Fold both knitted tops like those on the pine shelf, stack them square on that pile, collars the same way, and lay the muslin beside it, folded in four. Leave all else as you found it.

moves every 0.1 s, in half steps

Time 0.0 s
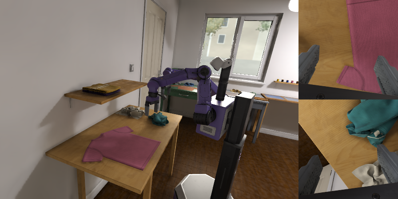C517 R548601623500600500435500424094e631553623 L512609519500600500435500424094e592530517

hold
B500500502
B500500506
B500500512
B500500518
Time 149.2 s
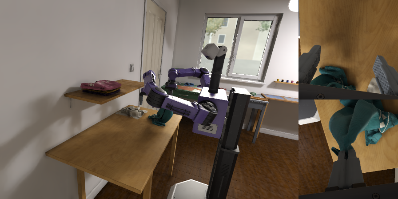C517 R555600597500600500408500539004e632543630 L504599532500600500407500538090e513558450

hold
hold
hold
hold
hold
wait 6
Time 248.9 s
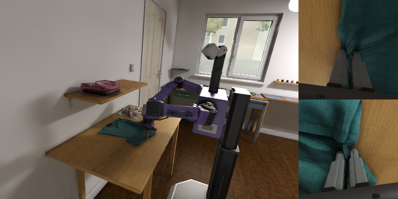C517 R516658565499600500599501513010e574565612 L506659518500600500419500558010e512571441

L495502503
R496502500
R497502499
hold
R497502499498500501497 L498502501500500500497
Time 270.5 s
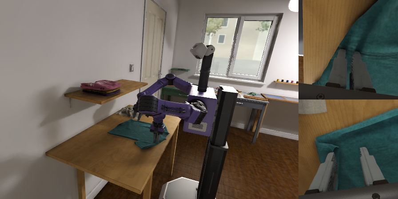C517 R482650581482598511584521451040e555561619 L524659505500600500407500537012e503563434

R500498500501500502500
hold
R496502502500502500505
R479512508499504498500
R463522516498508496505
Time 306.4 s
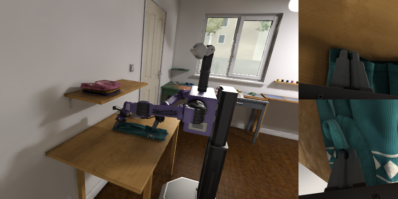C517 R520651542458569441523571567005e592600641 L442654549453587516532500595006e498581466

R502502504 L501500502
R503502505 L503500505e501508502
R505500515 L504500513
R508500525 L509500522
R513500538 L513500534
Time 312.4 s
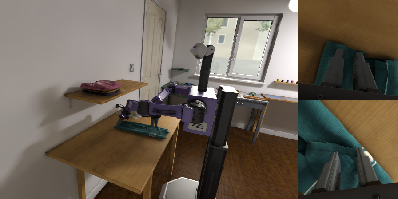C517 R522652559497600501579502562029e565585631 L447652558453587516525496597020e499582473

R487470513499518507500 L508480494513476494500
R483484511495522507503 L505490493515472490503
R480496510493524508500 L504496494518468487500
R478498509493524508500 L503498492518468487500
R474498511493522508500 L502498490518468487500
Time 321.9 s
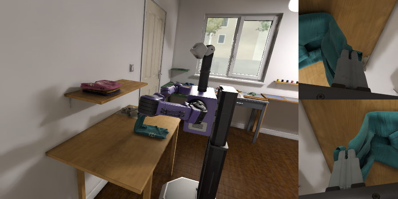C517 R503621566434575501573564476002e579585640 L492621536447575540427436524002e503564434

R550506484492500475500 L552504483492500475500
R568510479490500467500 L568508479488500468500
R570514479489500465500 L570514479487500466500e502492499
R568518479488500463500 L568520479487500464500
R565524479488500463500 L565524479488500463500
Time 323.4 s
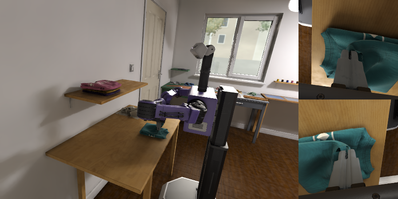C517 R541643554498598479595495468002e581594639 L530643524511598518405505532002e501571435

R530554489492500479500 L530552489494500479500
R527550491495500480500 L527550491493500481500
R515534495 L517536494496500487500
R508516498499500494500
hold
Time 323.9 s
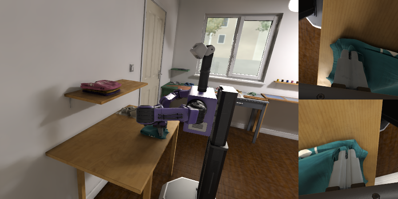C517 R546653552509596475593483469002e582599638 L535653522523596514407518531002e500578437

hold
R500500500
hold
R500500500500500500510 L500500500500500500511
R500500500499500498500 L500500500499500498500
R502500499497500495516 L502500499497500495524
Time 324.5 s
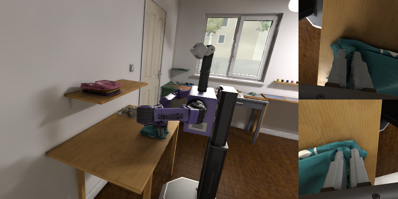C517 R546653552510596475593482469012e582599638 L535653522523596514407518531013e500578437

R502500499496500493500 L502500499498500492500
R506500499497500490500 L504500500498500492500
R513500496496500488500 L513500496496500488500
R525498492496500487500 L523498493496500487500
R536498487496500487500 L538498487495500485500
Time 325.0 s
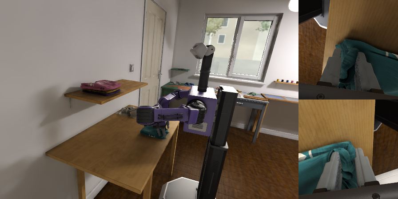C517 R548653551517595472592474469026e582599638 L537653522531594512408526531026e500578437

R547498483495500485500 L548498485495500485500e500510496
R555500481495500485500 L555500481495500485500e501514497
R555500481495500485500e513516498 L555500481495500485500e501514497
R548498485495500485500 L547498483495500485500
R537494488495500485503 L538496487495500485500
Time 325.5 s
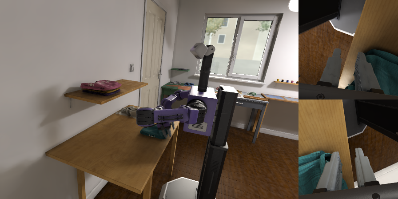C517 R559653547528591469588462470026e584602638 L549653518541591508412537529026e500580436

R526486494496500488500 L524486490496500488500
R517474498498498492500 L516474492498500492504
R510462502 L508460494
R504454503499500498505 L502454495499500498506
R490452507501500506500 L486452498501500506500e504472487
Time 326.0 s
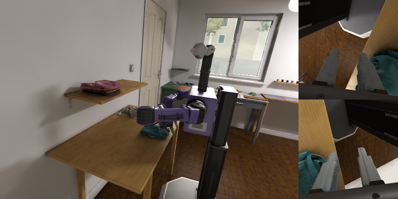C517 R563646547533588467586457472034e585600639 L552646516547588507414543528033e501577435

R472452516505500515503 L466452504505500515503e507468483
R444454526508500521500 L438454511506500521500e508464485
R423458534507500523503 L417458517507500523504e508466489
R410466538507500523500 L403466524508500525500e506476495
R404474541508500525500 L400474528508502525500e503482496
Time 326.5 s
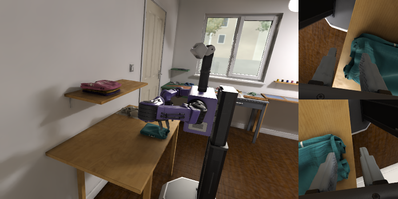C517 R551636553520594471591472470040e583593640 L538636519533594511409528530040e502570432

R405486538509500522500 L404486528506500521500e500488504
R408496535507500519504 L406496527505500520503e497496508
R409506532506500517500 L407506529506500517500e496504513
R406510531505500515500 L405510530505500515500e494508514
R403518530505500515500 L404518532505500515500e492512520
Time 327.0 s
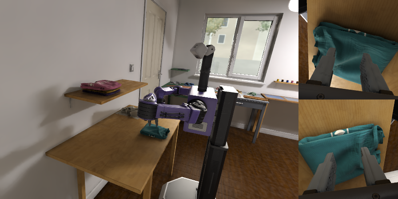C517 R529635561506597477594487469044e579590639 L516635525519597516406513532043e502569434

R407520529505500515500 L409522532505500515500e491514522
R436518521504500512500 L437518522504500512500e494512514
L470508511
hold
R502500499
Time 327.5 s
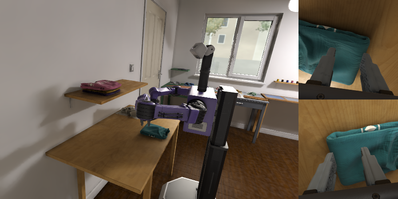C517 R517638565499598479595494469044e575590637 L504638530512598518405506532043e500572437

hold
R497504499 L498504501
R487516500501500497500 L490516507503500496500
R473532500503500492503 L481530516505498493503
R466542499504500489500 L476540519508498489500
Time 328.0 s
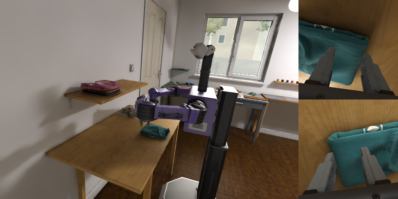C517 R515641565501598479595493469046e573591636 L502640531514597519405507532046e500573438

R466544499504500489500 L476542519507498487500
R476540501504500491500 L482540513509500487500
R485538501504500491500 L489536510508500489500
R493536499 L496536504505500493500e501530497
R497536499 L498536501e501530502
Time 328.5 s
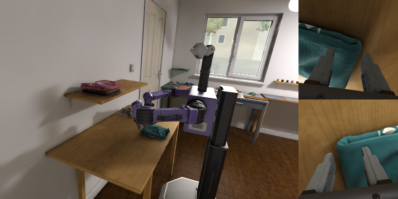C517 R509650565509598482594486469047e567594631 L498650534522594525406514532046e500580439

R498536501500500500500 L500536500
R501534502 L500534500
R500530500 L500528500
R500520500500500500494 L500520500500498500495
R502510499501500502500 L502510499501498502500
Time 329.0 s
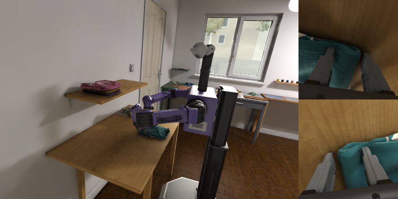C517 R509657565509598482594486469040e567596630 L498657534523594525406514532042e500584440

R502504499502500504495 L504506498502500504494
R504502498 L504502498
R504502500502500504495 L504502498502500504495
R506504499502500504500 L506504499502500504500
R508504498502500504495 L508504498500500504494
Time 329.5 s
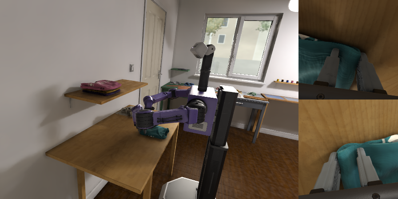C517 R510657565507598483594488469031e568596631 L499657534520594526406512532032e500584439

R510504497502500504500e509510504 L510504497500500504500
R510504497500500504494 L509504496500500504494
R512504496500500504500 L511504495502500504500
R510504497502500504494 L511504495502500504494
R510504497 L510504497
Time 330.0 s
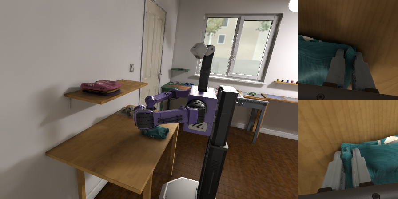C517 R512657564503599484595492468016e570597632 L501657533517595527406508532017e500584437

R508506498502500504494 L508506498500500504493
R508506498 L505506497
R506506499502500504500 L505506497500500504500
R504506500501500502494 L504506498501500502494
R503506501500500500494 L502506499500500500494
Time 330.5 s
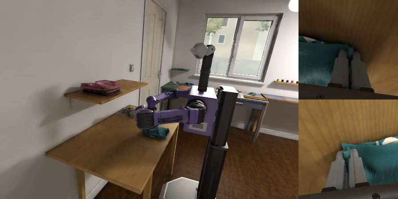C517 R513657564500599485595495468009e570597633 L503657533514595528405505532008e500584436

R503506501500500500495
R502506499502500499495
hold
hold
R503506501499500498500
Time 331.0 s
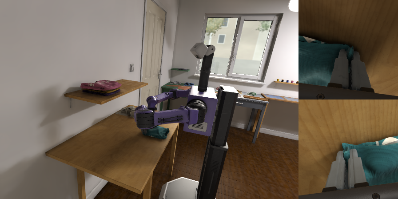C517 R513657564500599486595495468008e570597633 L503657533515595528405506532008e500584436

hold
hold
hold
R503486501503500505500 L502486499501500506500
R504466500504500509500 L504468498504500512500
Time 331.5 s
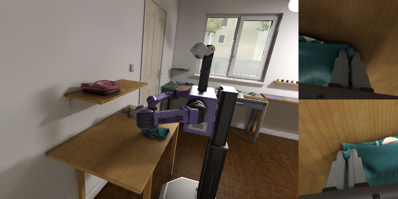C517 R513656564498599486595497468008e571597633 L503655533513595528405504532008e501583436

R506448499505500515500 L505450497505500515500
R507438496505500515500 L507442496505500515500e505474479
R512434496505498515500 L511436495504500516500e507472479
R513432496505500515500 L513434496504500516500e507470479
R518430496505500515500 L515430495505500515500e509464482
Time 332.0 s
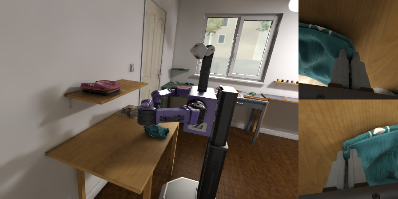C517 R516641563486599490594510468008e573592636 L505642532501595532406490531008e502577432

R519428493505500515500 L520428495505500515500e509464482
R519426493505500515500 L520426495505500515500
R517426494505500515500 L517426494504500516500
R512426496504500513500 L511426495503500514500
R507426496504500513500 L509426496504500513500
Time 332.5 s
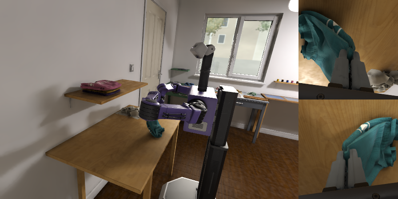C517 R519624562475597494592522469008e574583637 L509624530489593536408478531008e504567428

R505426497504500513500 L505424497504500513500e512468487
R504424496504500513500 L504424496504502513500e513470491
R503422496504500513500 L503422496504500513500e513472489
R502422495506500513500 L502422495504500513500
R497420495506500517500 L498420496505500515500
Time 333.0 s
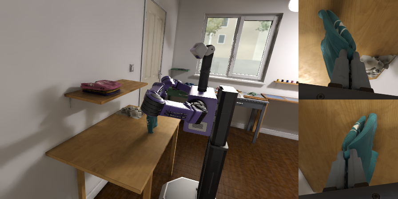C517 R520607561464593498589533470008e573575637 L509607530480590540411467530008e507560425

R493420495507500519500 L493420495504500518500
R488416495505500520500 L488418495505500520500
R484416495507500519500 L484416495505500520500
R479414495507500519500 L479414495507500519500e516480487
R477416494507500519500 L477414494507500519500
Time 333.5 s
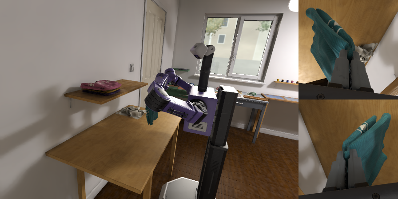C517 R517587560451587502583548472008e571564634 L506587528467584544417452528008e512552422

R475414495505500520500 L474416493507500519500
R474414493506500521500 L472414494506500521500
R472414494506500521500 L473414496506500521500
R472416494506500521500 L473414496506500521500e511486495
R470416495505500520500 L472416494507500519500e509490496
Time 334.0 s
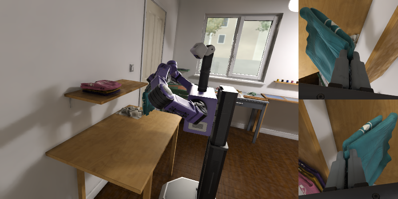C517 R511570558439579506576560475008e570554630 L501570527455576548425440526008e515548420

R468414494506500521500 L467416492507500519500e507492496
R466414495508500521500 L465416493507500519500
R465414493508500521500 L465414493506500521500
R463416494506500521500 L463414494506500521500
R463420494505500520500 L463420494505500520500
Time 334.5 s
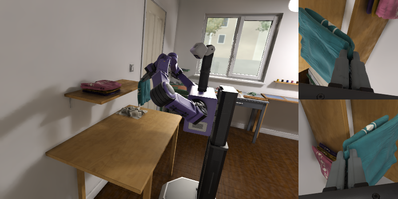C517 R502548557427567510564573479008e569544624 L492548525444565552436426522008e517545420

R476446496504500513500 L473446496504500513500
R488474499
L497494499
hold
hold
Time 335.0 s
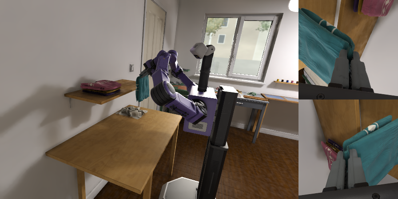C517 R500543556424564511561576480008e569542622 L489543525441561553439424521008e518544420

hold
hold
hold
R500500500
hold
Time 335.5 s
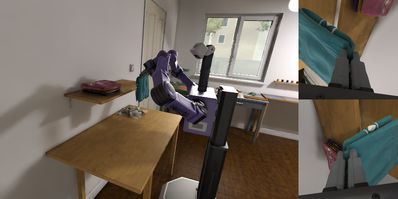C517 R500543556424564511561576480008e569542622 L489543525441561553439424521008e518544420

hold
hold
hold
hold
hold
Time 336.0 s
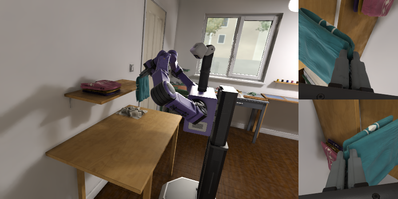C517 R500543556424564511561576480008e569542622 L489543525441561553439424521008e518544420

R500496500 L500496500
R500486500e496492502 L500486500e495492503
R500474500e496478502 L500474500e495478503
R502460499e498462501 L502460499e496462502
R502448499e502452499 L502450499e501452502
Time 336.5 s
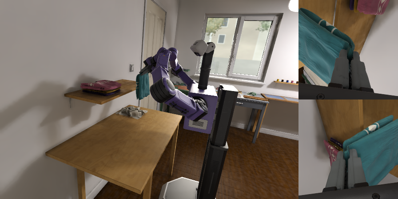C517 R500538556424564511561576480008e568538622 L489538525441561553439424521008e517541420

R502440499e503448496 L502440499e502446504
R500442500e502450499 L502442499e501448502
R500448500e501452502 L500448500e500450500
R500452500e501452502 L500452500e500452500
R500452500e501452502 L500452500e500452500
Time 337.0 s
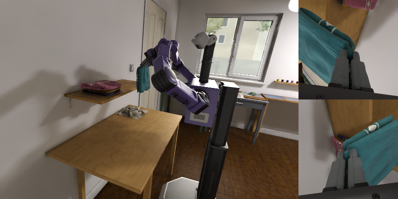C517 R500525556424564511561576480008e569526621 L489525525441561553439424521008e517529421

R501450502e501452502 L500450500e500452500
R501452502e501452502 L500452500e500452500
R500452500e501454502 L500454500e500452500
R500454500e501454502 L500454500e500452500
R500450500e500452500 L500450500e500452500
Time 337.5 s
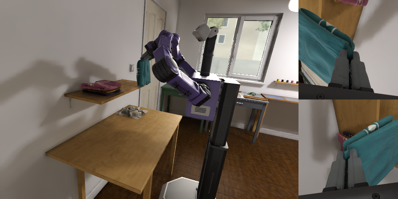C517 R500515556424564511561576480008e569515621 L489516525441561553439424521008e517518421

R502452499e501452502 L500452500e500452500
R502452499e501452502 L502452499e500452500
R502452499e501452502 L502452499e500452500
R500452500e501454502 L500452500e500452500
R500460500e499458503 L500460500e499456498
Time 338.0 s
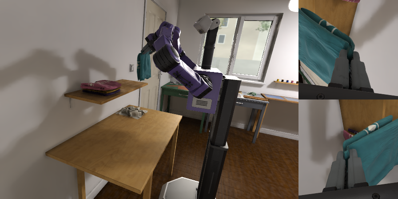C517 R500503556424564511561576480008e569504621 L489503525441561553439424521008e517507421

R500474500e498468505 L500472500e498466496
Re500482504
hold
hold
hold
R500496500
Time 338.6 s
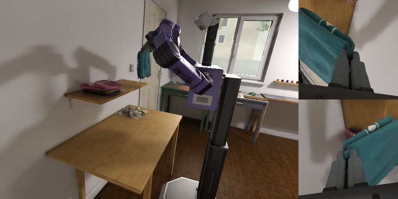C517 R500501556424564511561576480008e568500622 L489501525441561553439424521008e517502420

hold
hold
hold
hold
R501500502 B507500506
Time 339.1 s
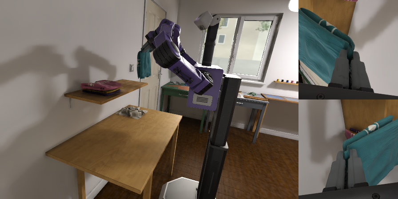C517 R500501556424564511561576480008e568500622 L489501525441561553439424521008e517502420

B521500519
R494502501 B537501534
R482506500 L482506500 B548502545
L479508497 B553502548
R487504497500500500500 L488504495502498499500 B550502545
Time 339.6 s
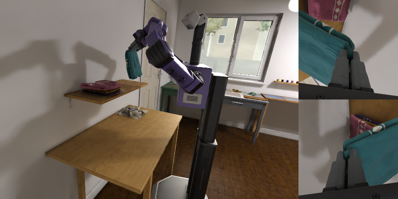C517 R472502547424564501564576488008e537500621 L466502515435562544436424513008e510502415

B540501537
B525501524
L521492501
R520492504 L518494504
hold
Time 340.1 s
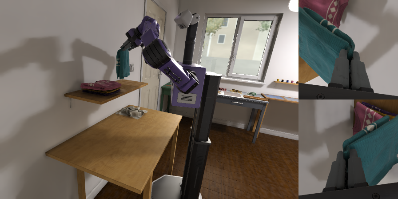C517 R464501541423564496564577492008e518500619 L459501509432561540436423508008e507502411

R502498504
L491502500
hold
hold
hold
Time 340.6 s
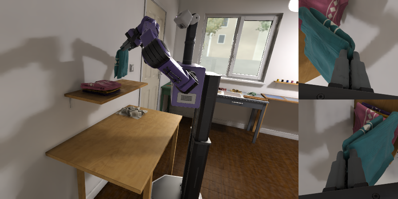C517 R463501542423564496564576492008e518500619 L458501509432561540436424508008e506502411

hold
hold
hold
hold
hold
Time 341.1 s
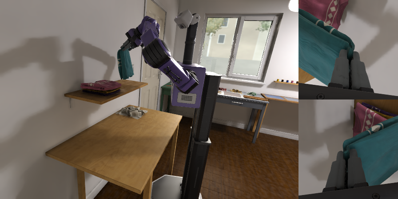C517 R463501542423564496564577492008e518500619 L459501509432561540436423508008e506502411

hold
hold
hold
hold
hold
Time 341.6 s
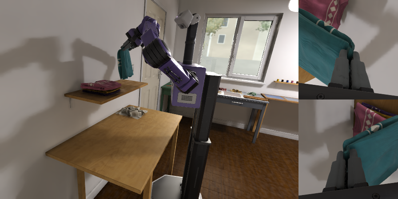C517 R463501542423564496564577492008e518500619 L459501509432561540436423508008e506502411

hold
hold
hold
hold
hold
